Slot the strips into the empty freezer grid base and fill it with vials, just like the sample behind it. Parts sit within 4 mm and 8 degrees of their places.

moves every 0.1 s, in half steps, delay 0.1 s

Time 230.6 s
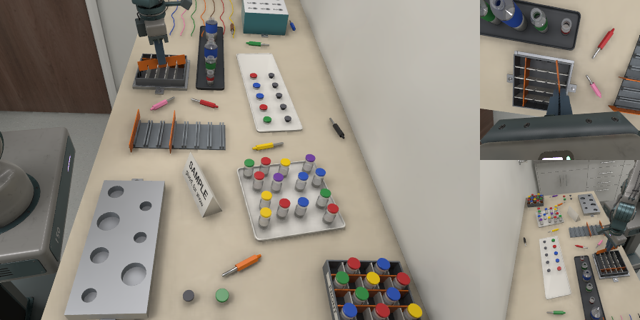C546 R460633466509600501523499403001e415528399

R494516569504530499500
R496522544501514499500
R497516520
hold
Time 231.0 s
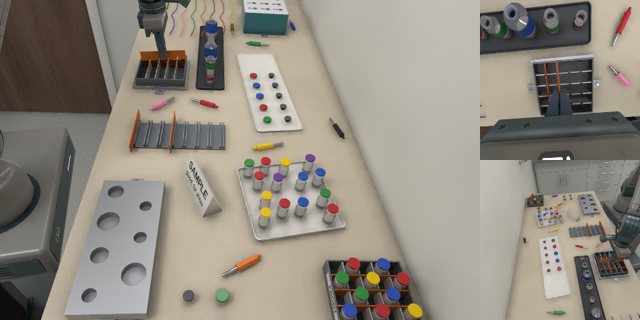C546 R458637479510599500504500400001e414536410

hold
hold
hold
R499504499
R496508499
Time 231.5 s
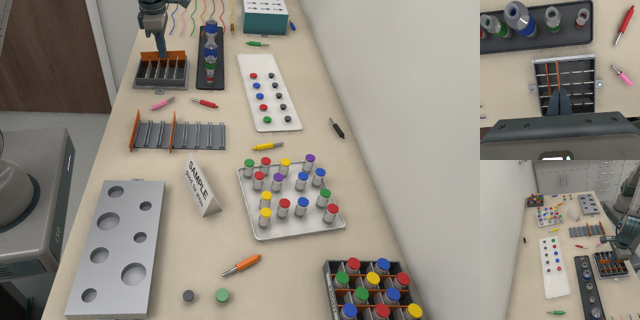C546 R458637479510599500504500400001e414536411

R490514499
R487514499
R492514500500500503500
R497510500500500506500
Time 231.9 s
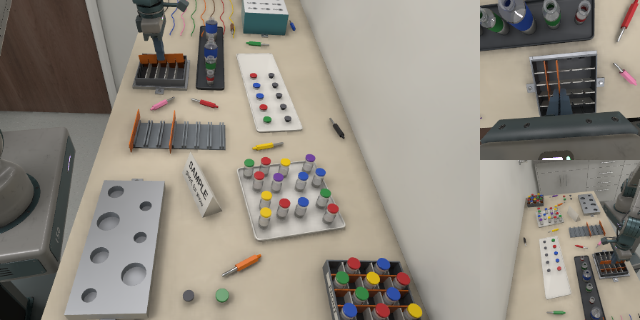C546 R456639479510599500504500400001e414537411

R500512500499500510500
R501512501500500511500
R503518500500500511500
R506522500502500510500
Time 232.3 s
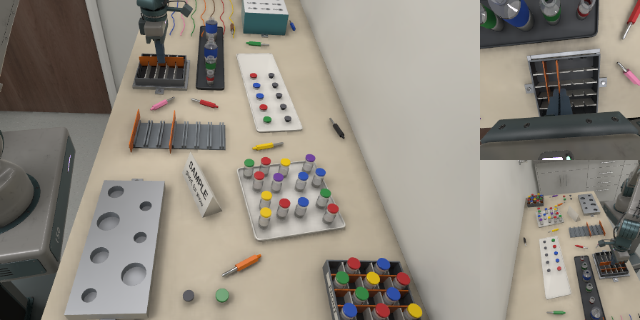C546 R457642479504600500504500400001e417538412

R504522499500500506500
R503518500
R500514500
R500510500
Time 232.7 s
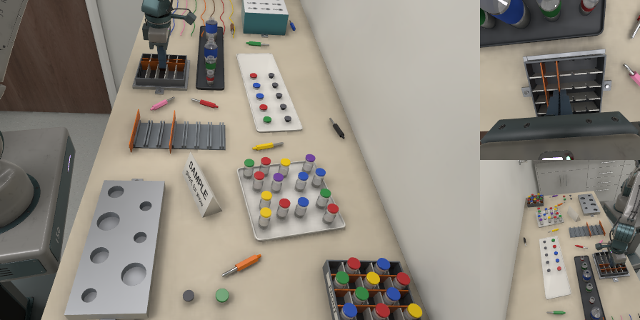C546 R457646479500600500504500400001e420541414

R501506499
hold
hold
R501502499499500501515
hold
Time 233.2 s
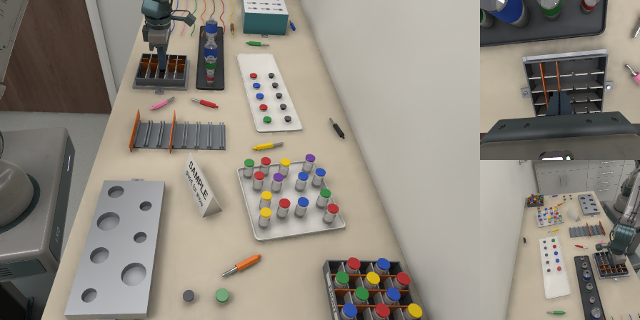C546 R457647479501600500504500400001e420541414

hold
hold
R499488499
R499466499
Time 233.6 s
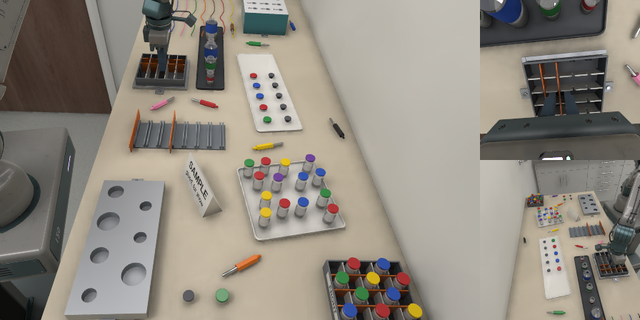C546 R457647479500600500504500400016e420541414

R498452482501494499500
R497450452501484499500
R494464421500466500500
R492480405500446500500
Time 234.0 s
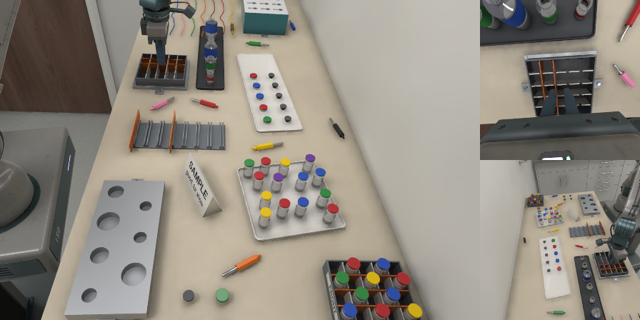C546 R457640475501600500509500400016e419536409

R490494401500430500500
R490500398500424500500
R490500398500424500500
R492500400500424500500
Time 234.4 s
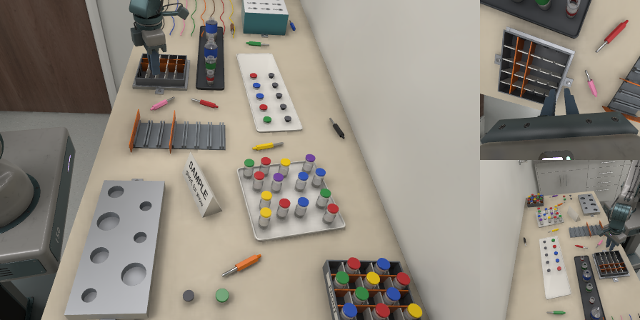C546 R455637456500600501550500413016e418527394

R492498400499424499500
R492498400499424499500
R490500401499424499500
R492500400500424500500
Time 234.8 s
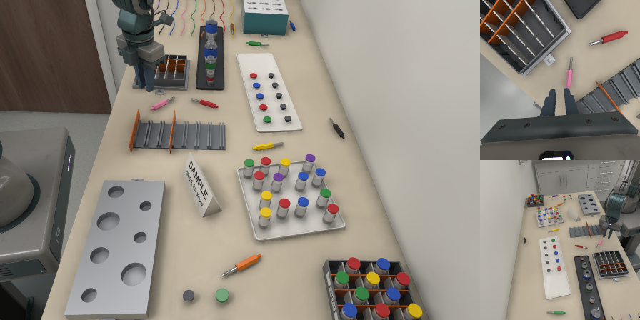C546 R453637435501600501587500451016e415520380

R492502402500430500500
R492504405500444500500
R491510421497462500500
R495518445497482500500
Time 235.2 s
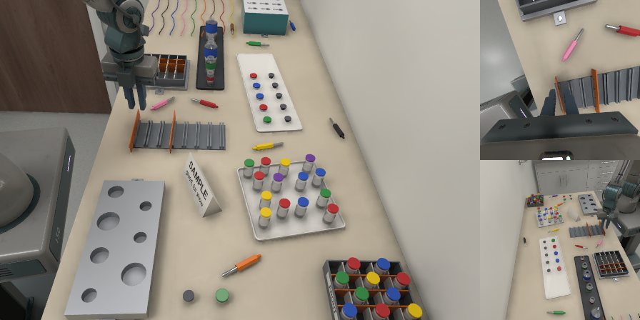C546 R452637416500600501600500496016e410517368

R498518470
R501512487500500500500
hold
hold
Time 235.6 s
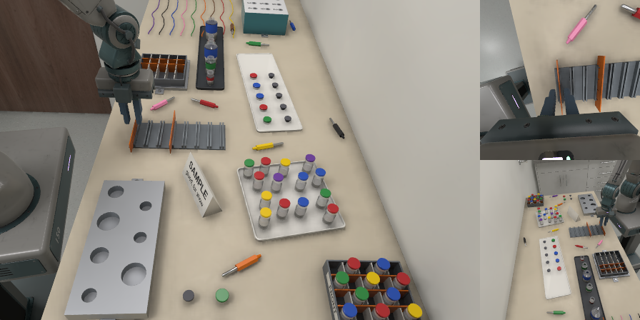C546 R451641408500600500600500504016e409516366

hold
R500504500
R500512500
R500526500
R500534500
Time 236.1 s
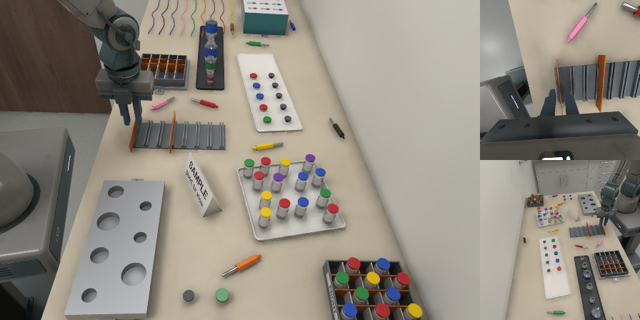C546 R451642408500600500600500504016e410516367

R500526500
hold
hold
R500500500
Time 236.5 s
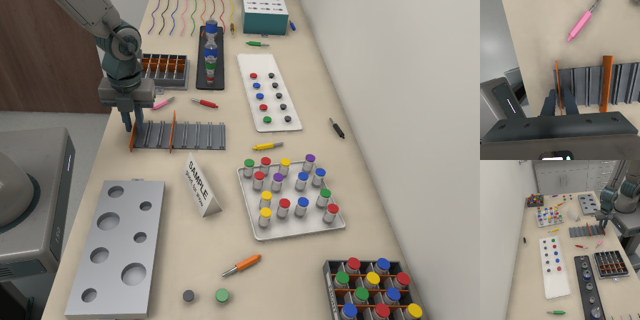C546 R451646408500600500600500504016e413517369

hold
R499500499500500500484
hold
R500500500
hold
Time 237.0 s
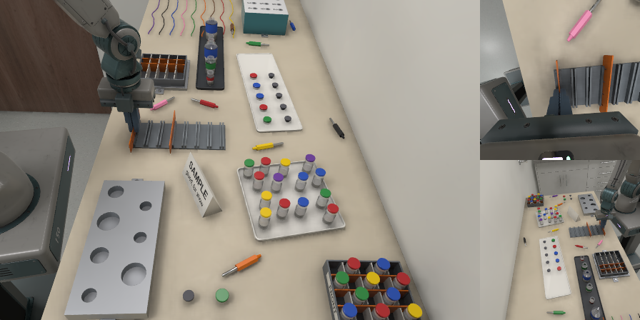C546 R451646408500600500600500504001e413517369

R500488500
R500464500
R502444510500502500500
R502436527500508500500
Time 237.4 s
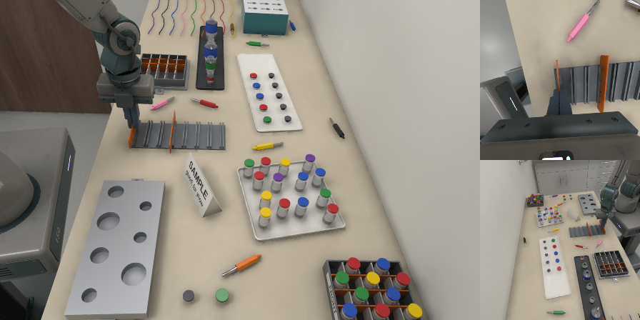C546 R451642408500600500600500504001e411517368

R505448552501524499500
R508468578503548497500
R511488592503566497500
R512498596504576499500
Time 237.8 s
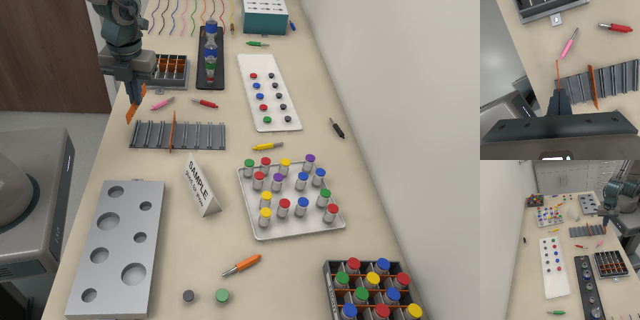C546 R452633420502600501598498481001e408516367

R511500595504578499500
R511500595506578497500e518518562
R511500595504578496500
R511500595504578496500
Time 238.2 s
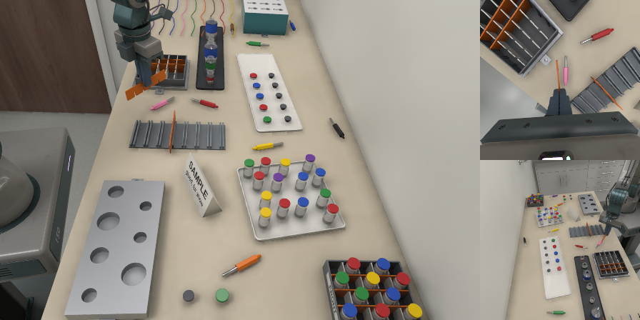C546 R454633439505600502575498433001e413519378

R509500593504578496500
R511500592506578497500
R509502593506572497500
R511506592503562497500
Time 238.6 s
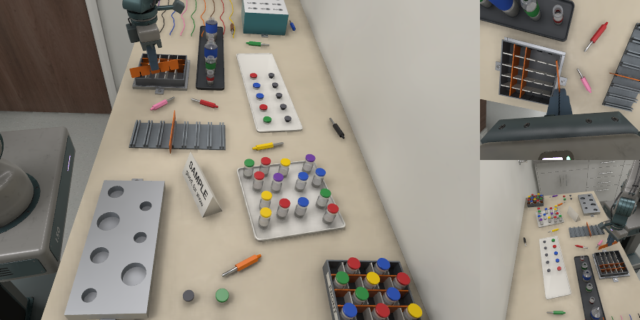C546 R456633458509600501530499405001e415524391

R508512578503544497500
R506520557501522499500
R505518530
R503512511
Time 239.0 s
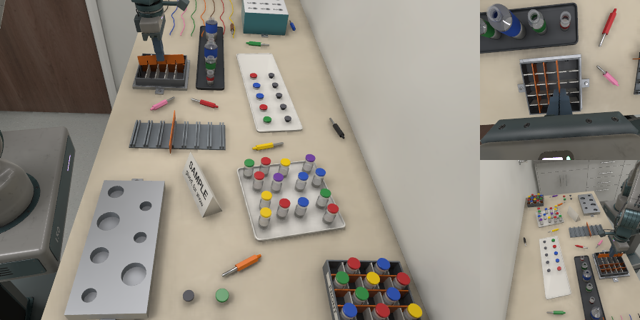C546 R458636472510599500504499400001e416532404

hold
hold
hold
R499504499
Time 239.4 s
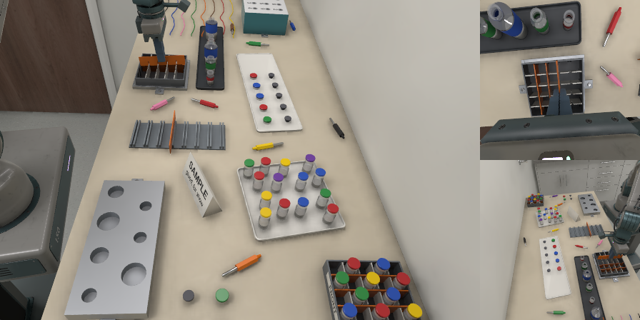C546 R458637473510599500505500400001e416533406

R496508499
R492512500
R489514500501502501500
R492514500500502503500
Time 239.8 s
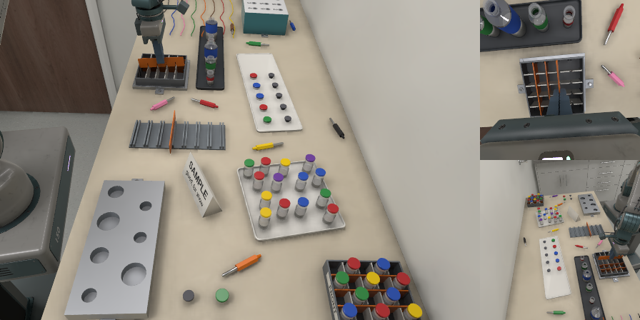C546 R457639473510599500505500400001e416533406

R497512500500500506500
R500512500500498508500
R500512500500500511500
R503516500500500511500
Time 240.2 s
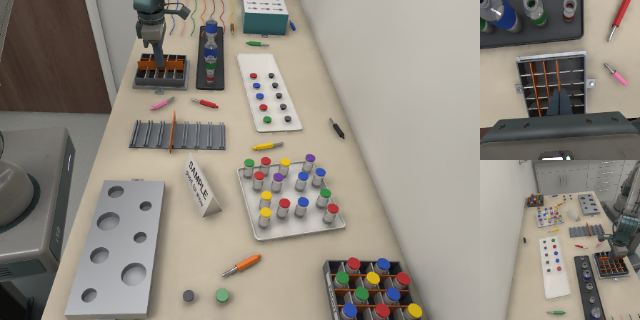C546 R457641473506600501504500400001e418534407

R503522500499500510500
R504522499500500506500
R503518500
R500514500
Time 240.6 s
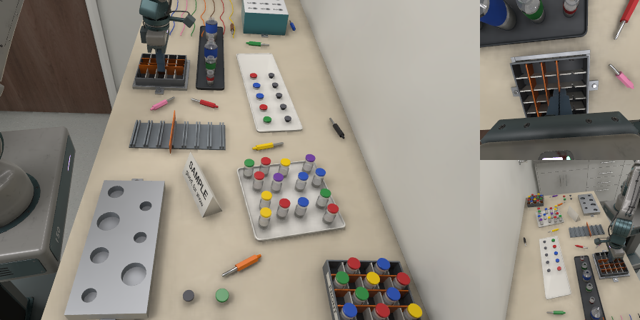C546 R457645473500600500504500400001e422537408

R500512500
hold
hold
R500502500499500501515
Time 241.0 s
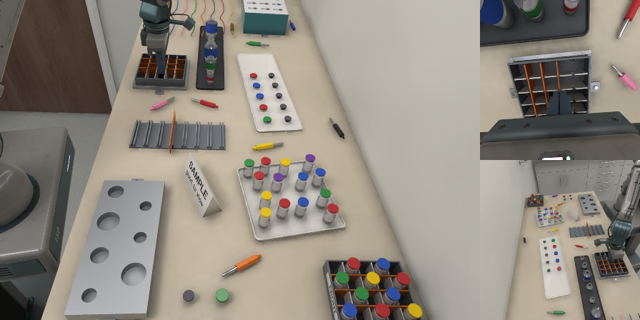C546 R457647473501600501504501400001e422537409

hold
hold
hold
R501496499
R501478499
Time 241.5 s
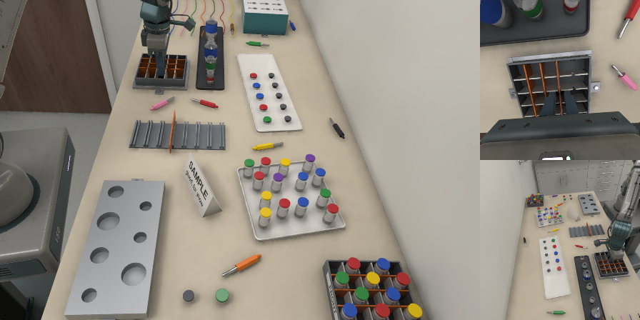C546 R457647473500600500504500400016e422538409

R501458493501498499500
R507450470501488499500
R514458440500476500500
R522474421500456500500
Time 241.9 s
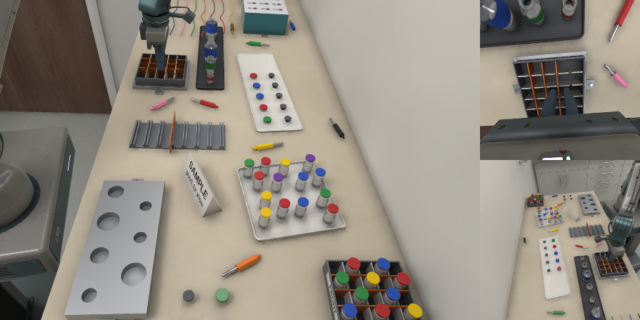C546 R458641471501600501507500400016e421534405

R523486413500438500500
R522496412500426500500
R523500411500424500500
R522500409499424499500
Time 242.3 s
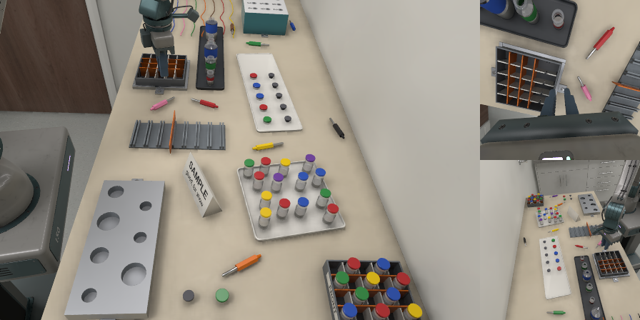C546 R462637454500600501544501410016e423528393

R523500411499426499500
R522498412499426499500
R522500412500424500500
R522500412500424500500
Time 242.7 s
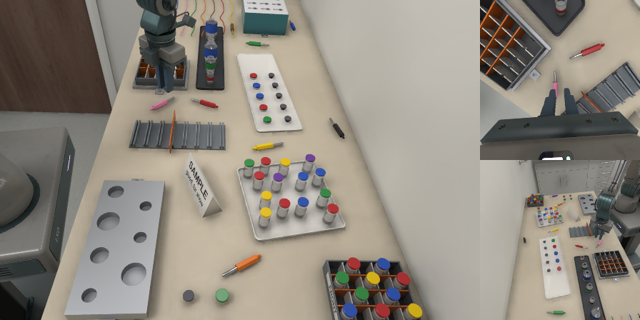C546 R466637436500600500583500444016e424523381

R523500411500426500500
R523502413499436499500
R520506419499448499500
R516516438500470500500
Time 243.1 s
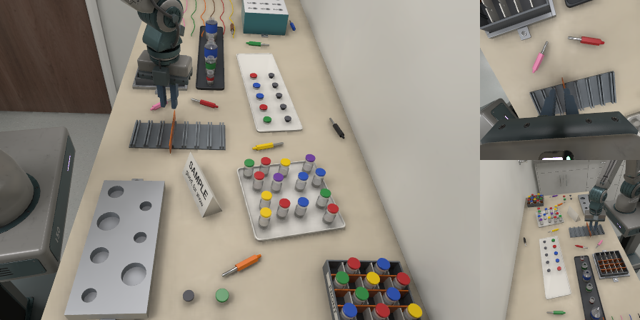C546 R471637418500600501600500491016e423520371

R509520459500488500500
R505516480
hold
hold
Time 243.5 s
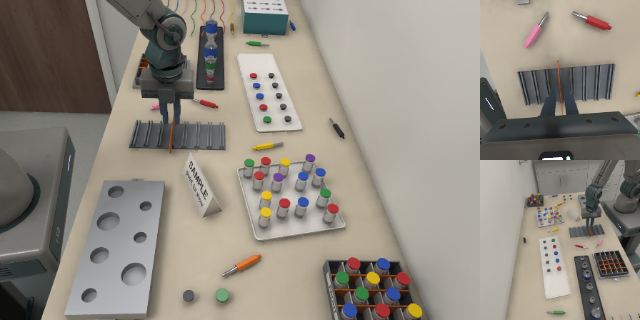C546 R473640409500600500600500504016e424520368

hold
R500506500
R499514499
R499528499
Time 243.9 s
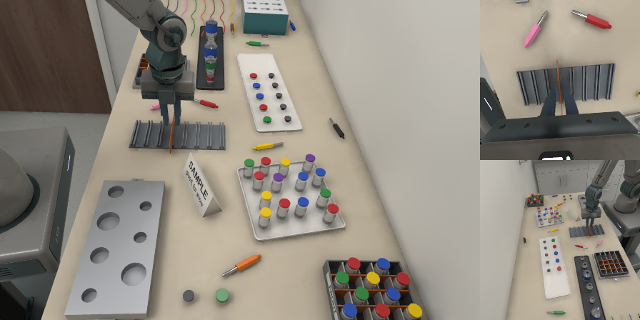C546 R473641409500600500600500504016e424520368

R501536499
R501528499
hold
hold
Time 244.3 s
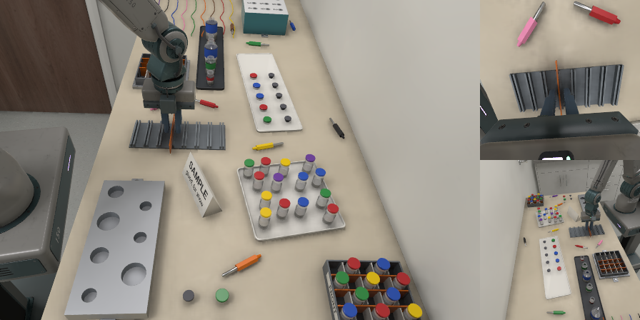C546 R474647409500600500600500504016e428522370

hold
hold
R500500500500500500484
hold
hold
